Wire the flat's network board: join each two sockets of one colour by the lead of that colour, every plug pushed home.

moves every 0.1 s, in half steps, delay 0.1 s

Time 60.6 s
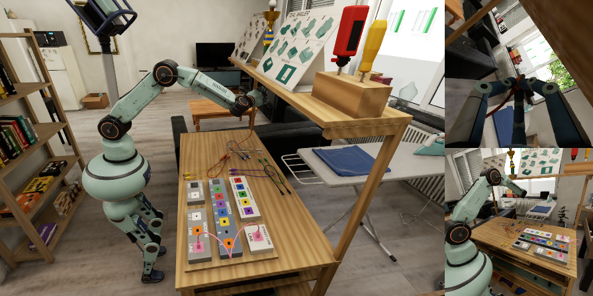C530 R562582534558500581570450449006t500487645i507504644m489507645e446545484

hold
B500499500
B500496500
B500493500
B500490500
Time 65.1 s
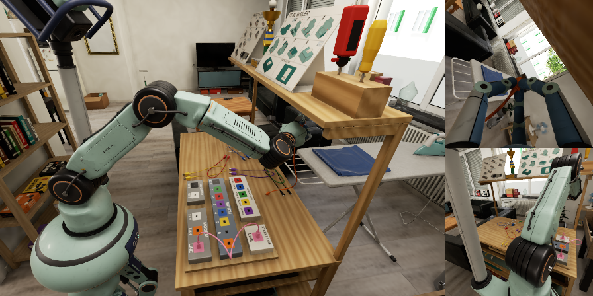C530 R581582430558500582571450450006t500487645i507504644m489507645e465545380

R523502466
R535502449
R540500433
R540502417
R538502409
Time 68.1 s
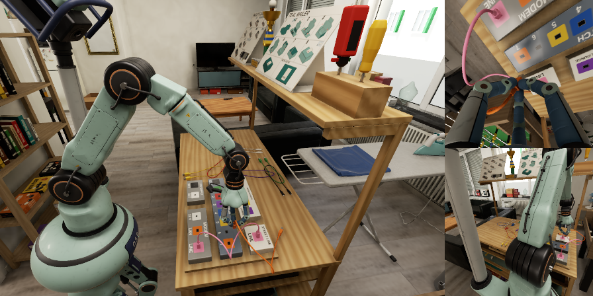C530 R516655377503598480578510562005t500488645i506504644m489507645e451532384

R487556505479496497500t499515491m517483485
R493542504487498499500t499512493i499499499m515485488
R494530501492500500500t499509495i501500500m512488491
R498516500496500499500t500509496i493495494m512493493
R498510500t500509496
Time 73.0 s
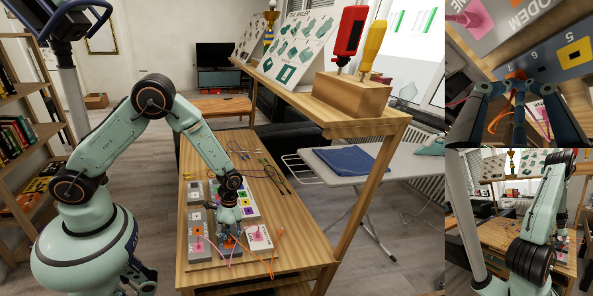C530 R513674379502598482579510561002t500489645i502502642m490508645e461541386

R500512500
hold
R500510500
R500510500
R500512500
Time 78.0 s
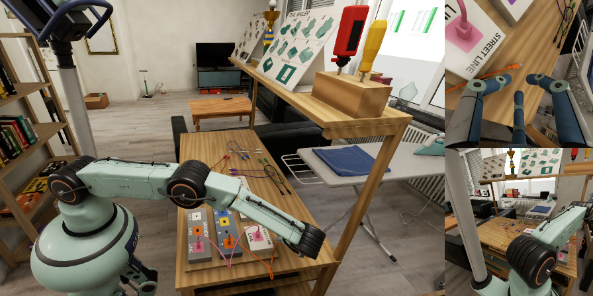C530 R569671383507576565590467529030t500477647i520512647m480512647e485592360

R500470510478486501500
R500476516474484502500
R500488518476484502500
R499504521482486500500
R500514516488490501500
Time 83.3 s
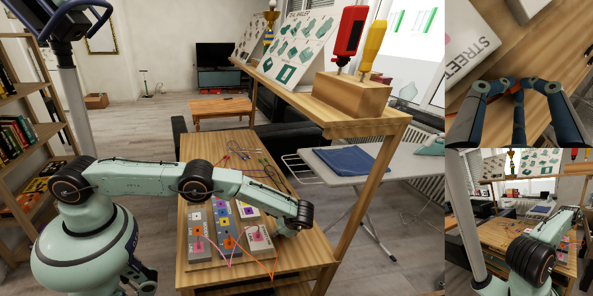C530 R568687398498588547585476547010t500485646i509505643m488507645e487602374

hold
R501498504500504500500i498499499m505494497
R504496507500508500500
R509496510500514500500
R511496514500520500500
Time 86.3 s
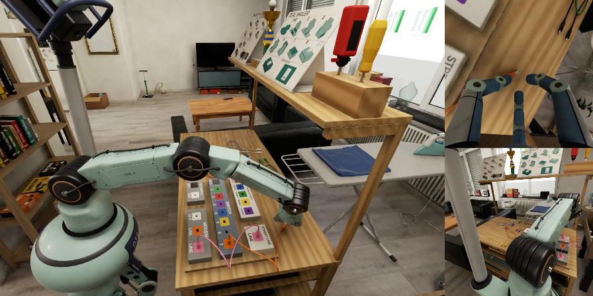C530 R573674402514588545596476517029t500477646i520511647m481511647e485583376

hold
R500498498
R496494493506502499500
R491490488512504497500
R487488480516506496500
R486490476521510493500
R483494471525514492500
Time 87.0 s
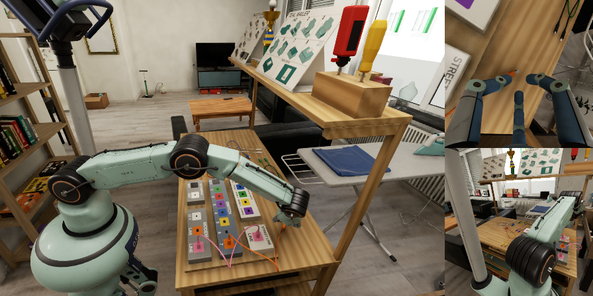C530 R571672398519582555595472509029t500477646i520511647m481511647e483578371

R483496469524516490500
R483498471522518489500
R483500473518518490500
R484504475513516493500
R487508478509514496500
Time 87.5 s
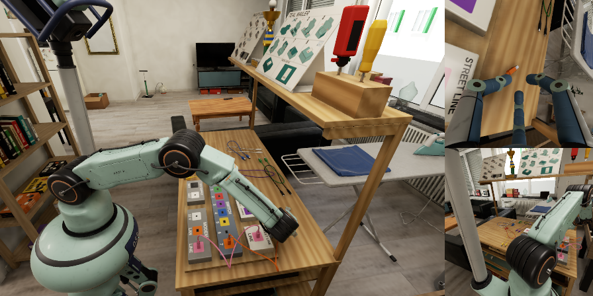C530 R567671391534569564593464490029t500477646i520511647m481511647e480571364

R493514489505510497500
R500516498
R502512501
R503506503502500500500
hold
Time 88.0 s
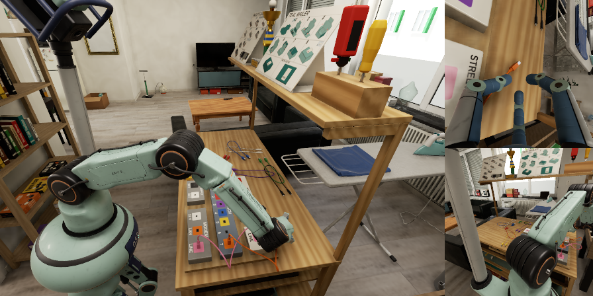C530 R567674390539566564591463483029t500477646i520511647m481511647e480572363

R500502500500500500500
hold
hold
R505508513
R510518526
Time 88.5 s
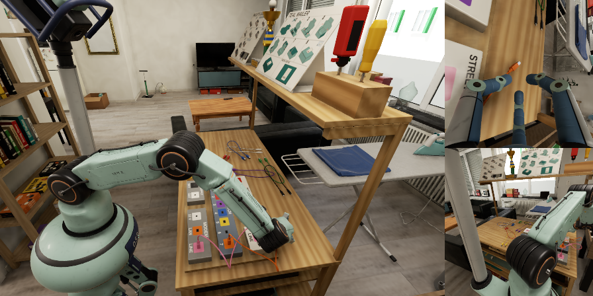C530 R567675391539566565591463483029t500477646i520511647m481511647e480573364

R514528534
R517532537
R517534537
R516534533
R512528524
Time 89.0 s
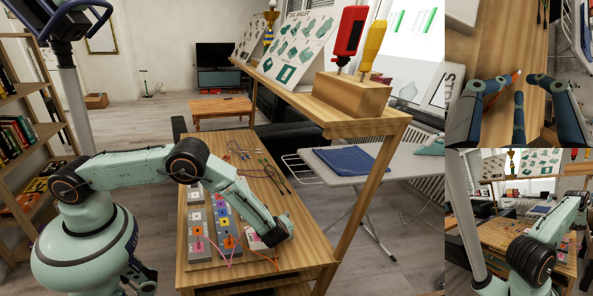C530 R571683400539566564591463483029t500477646i520511647m481511647e484582369

R508522517
hold
R500504502
hold
hold
R500502500
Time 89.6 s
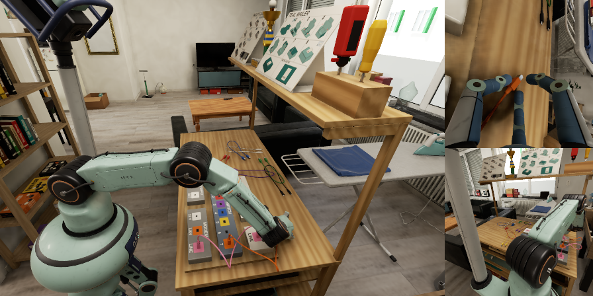C530 R572686402539566564591462483029t500477646i520511647m481511647e485584370

R501506498500502498500
R501508498
R500508500
R502508501
R504508501
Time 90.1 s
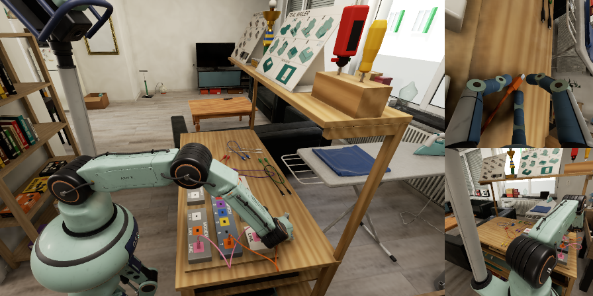C530 R573688402540565564591462482029t500478646i520511647m481511647e485586370

R500500500t500499501
R500500500
R502500501
hold
hold
hold
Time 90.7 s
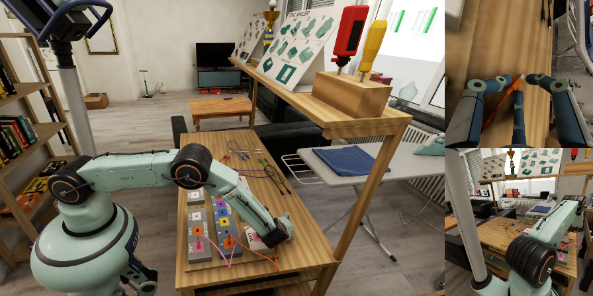C530 R573688402540565564591462482029t500478646i520511647m481511647e485586370

Rt500500501i499499500m501499500
R502506501t500502500i497498499m503498499
R502508501t500504498i494497497m506496497
R502508500t500505498i493496497m507496497
R502506500
Rm503498499
Ri498499500
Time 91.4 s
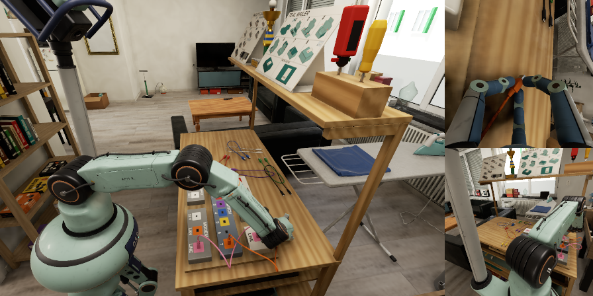C530 R573689403540565564591462482014t500484644i512507644m488508644e485587370

Rt500501500m502498500
hold
Ri499499500
Rt500502500i499499500m502498499
Rm503498499
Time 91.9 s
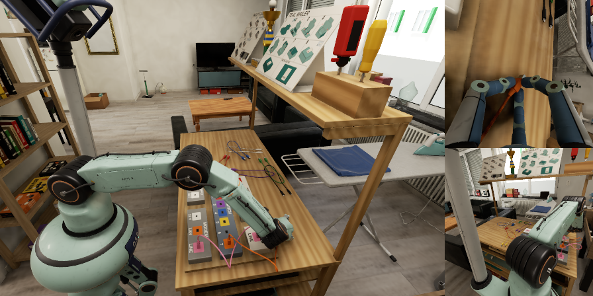C530 R573689403540565564591462482012t500485644i511506644m488507645e485587370

Ri499499500
Rt500502500i499499500m503497499
hold
R500494500i499500499m503496498
R500488500t500503499i498500499m504496498
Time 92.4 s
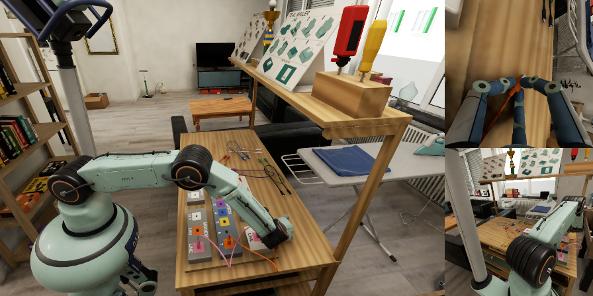C530 R573688402540565564591462482010t500485645i509505643m489507645e485586370

R500476500t500503499i499500500m502497498
R500470500t500501500i502501502m500498500
R500476500
R500490500t500502500
Rm502497499
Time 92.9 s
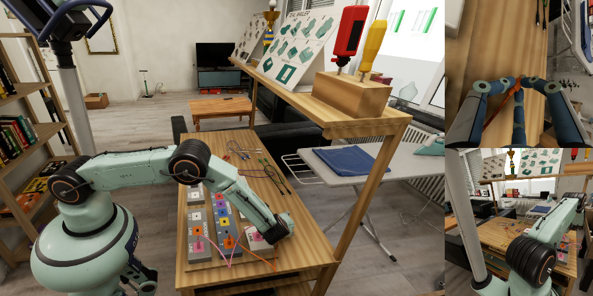C530 R573683402540565564591462482012t500485646i511506645m488507646e484582370

Rt500503499i499500500
R500498500m503497499
hold
R500496500t500504498i498498499m505496498
R494484499t500506497i495497497m507495496
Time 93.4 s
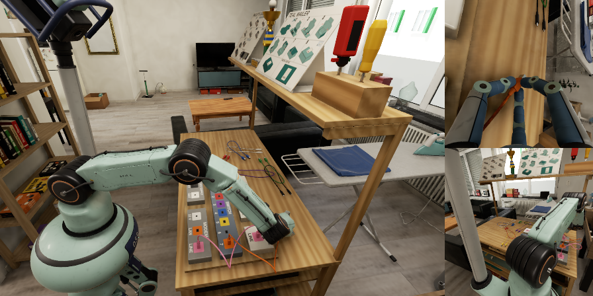C530 R573683402540565564591462482010t500485646i510506645m488507646e484582370

R485464499500500502500t500507497i495497497m508494495
R477446499499500502500
R473432498497498503500t500508497i496497498m509492495
R467418498491496504500t500510495i494496497m511491493
R460412497483492506500t500511494i492495495m513490491
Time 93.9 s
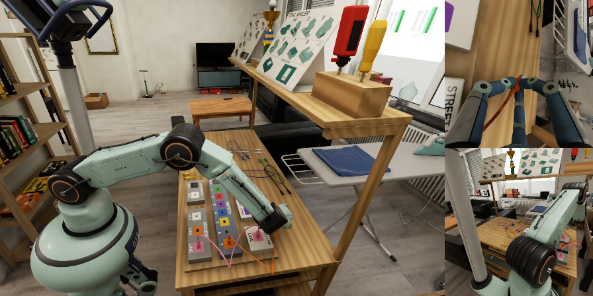C530 R567667402539568562591463484007t500487646i507504643m490507646e478565371

R454412498477490507500t500513494i491495495m515488490
R448414498473490508500t500514492i490494493m516487488
R441418495469490507500t500515492i489494493m517486487
R433426495467490508500
R427436494463490509500i490495494
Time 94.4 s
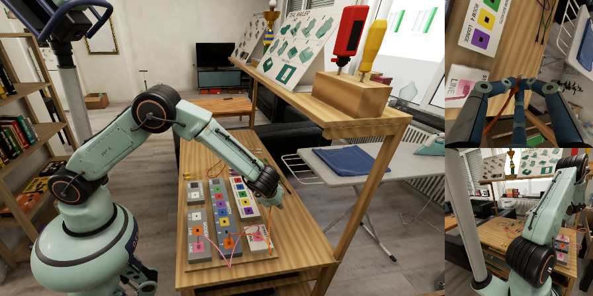C530 R550643400529586543594467503005t500487645i506504643m490507645e462542376

R419446494461490509500
R412464494461488509500
R406478493459488508500
R402490492459488508500
R402498492459486508500i491495495m517485487
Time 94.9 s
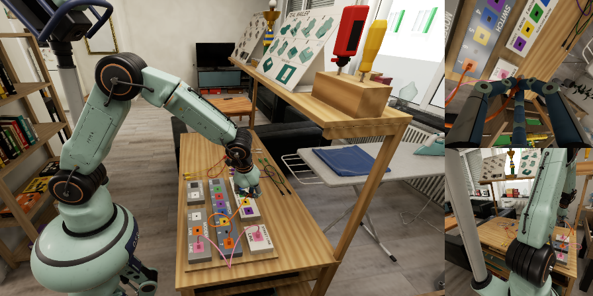C530 R528636397522596515595475521005t500487645i506504643m490507645e442526383

R399502491460484505500
R399502491463482500500
R399502491465480500500
R401502490469478499500i492496495m517484486
R403508490473478500500
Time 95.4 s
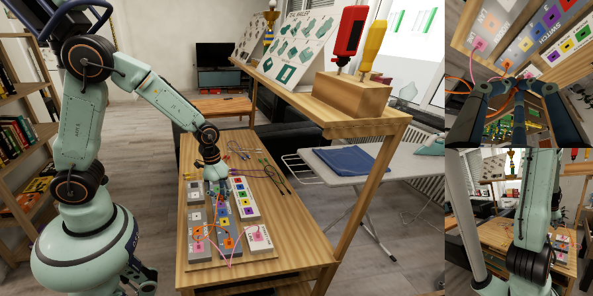C530 R501636394522597487589485544005t500487645i506503643m490507645e423517386

R407520491476478503500
R424546493479478509500
R445570494481482515500
R467582498484488520500t500513493i496498498m514485488
R484582500488494521500t500511494i499500500m511486490
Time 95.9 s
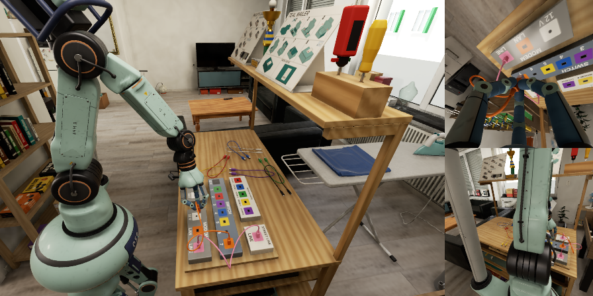C530 R483650392517595473580503560005t500487646i506504643m490507645e426518390

R492570500492498518500
R496558499495500515500
R498542500496500511500t500512494
R500528500497500507500
R500514500
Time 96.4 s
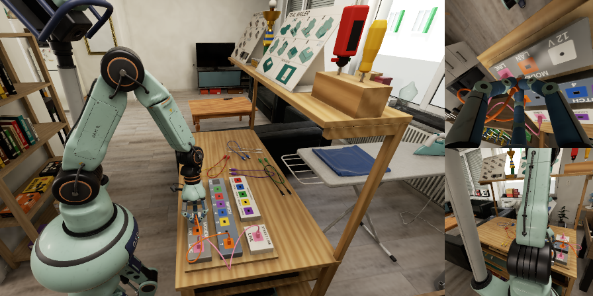C530 R481664391505594468578516560006t500487646i506504644m490507645e441527396

R500506500i499500500
R500502500
hold
hold
R500502500502500501500
R502506501504500501500
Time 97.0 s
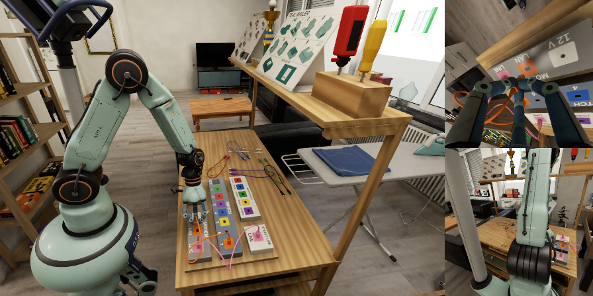C530 R481665391505595468578516560006t500487646i506504644m490507645e442527396

R504510501506500501500
R502512501507500503500
R502510501507500503500
R502510501506500501500
R500510502506500501500t500513493m512486490
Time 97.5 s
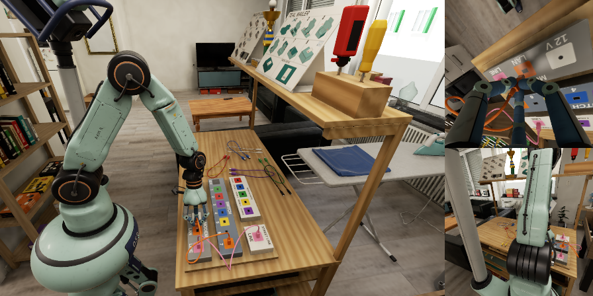C530 R482668392504596474578514561006t500487646i506504644m490507645e444529395

R500512502
R500512502
R500512500
R500510500
R500510500
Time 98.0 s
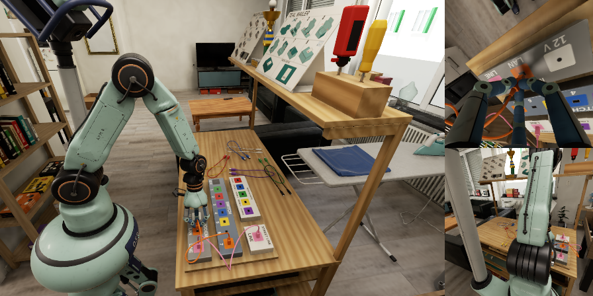C530 R482671392503597475578513561006t500487646i506504644m490507645e447530396

R500508500
R500506500
R500506500
R500508500
R500508500
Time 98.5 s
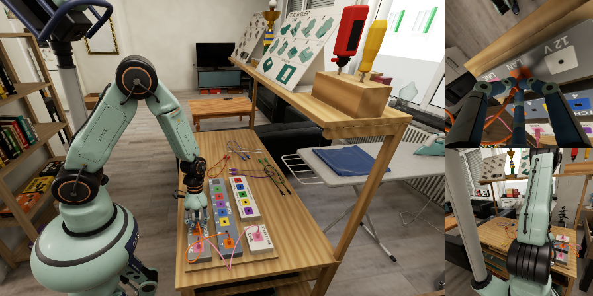C530 R482673392503597475578513561006t500487646i506504644m490507645e448532396

R500508500t499515492i498499500m514485489
R500498500t499516491i496498498m516484487
Rt499516491
Rt499516491m515483487
Rt499516491
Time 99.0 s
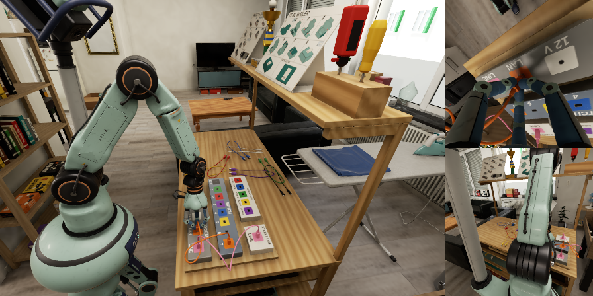C530 R482673392503597475578513561006t500487645i506504644m490507645e448532396

hold
hold
Rt499512493i499500499m512486490
R501502498t499512493
Rt499513493i499500500
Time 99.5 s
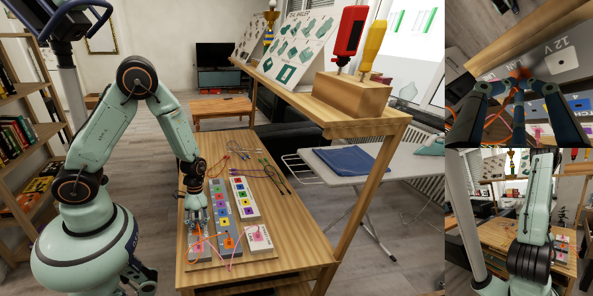C530 R482673392503597475578513561006t500487645i507504644m490507645e448532396

Ri498499500m513485490
Rt499515492i496498499m515484488
Rt499516490i494497497m516483486
Rt499520488i490494494m520481482
Rt499524485i485491490m525479477
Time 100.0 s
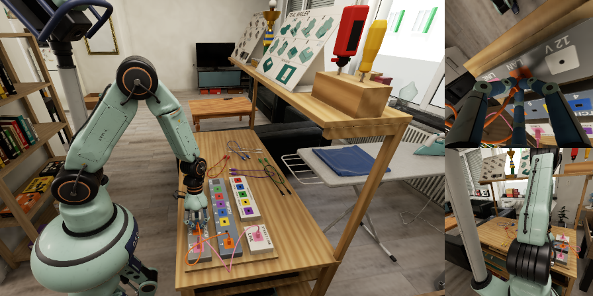C530 R482674392503597475578513561006t500487645i507504644m490507645e448532396

R500506500t499524484i484491489m526478476
R500506502t499524484
R499506504t499524484
R499506506t499523485m525478476
R499506506
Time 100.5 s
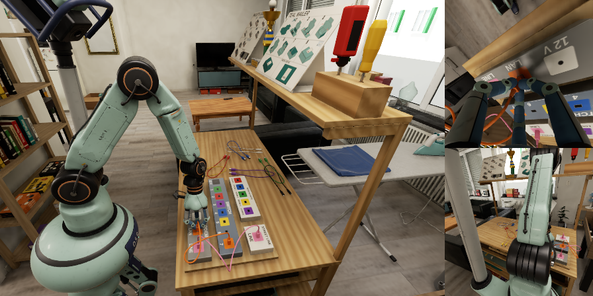C530 R482674393503597475578513561004t500488645i506504643m490507645e449532397

R499506506t499523485i487492491
hold
R499506504
R501506504
hold
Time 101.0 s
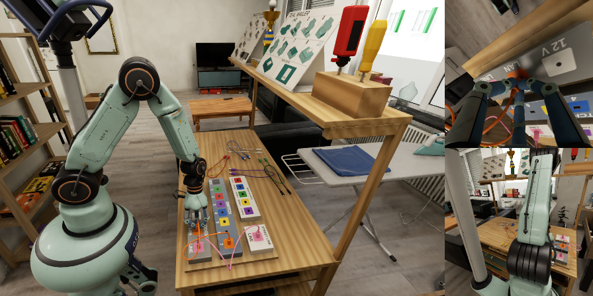C530 R482674393503597475578513561004t500488645i505503643m490507645e449532397

Rt499523485i488493492
hold
hold
R500506502t499527481i485492489m529475470
R500508500t499527481i484491489
R500510500t499526482m529475469
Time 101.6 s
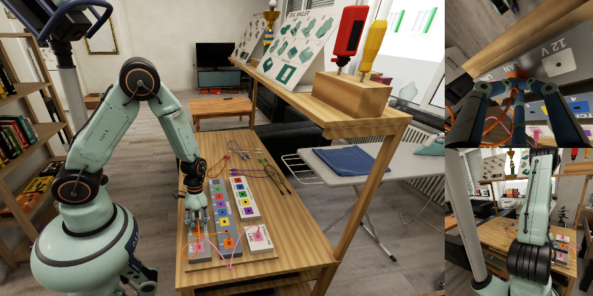C530 R482675393503597475578513561004t500488644i505503643m490507645e449533397

R500510500t499526482m528475471
R500510500
R500510500
R500512500t499526482i485492490
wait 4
R500512500t499526482i486492491m528475470
hold
Rt500524485i477486477m530482475
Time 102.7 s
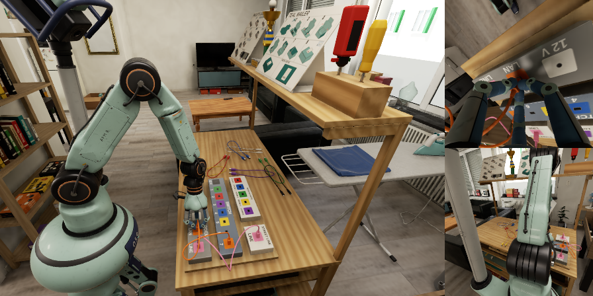C530 R482675393504597475578513561004t500488644i505503643m490507644e450533397

hold
hold
Ri478486479m529481475
R500514500
hold
R501514498
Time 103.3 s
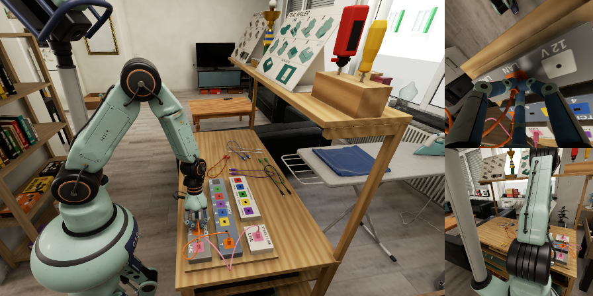C530 R481676394503597475578513561003t500489644i504503642m491508644e450534398

R501512498
R501512498
R501514498
hold
R501514498
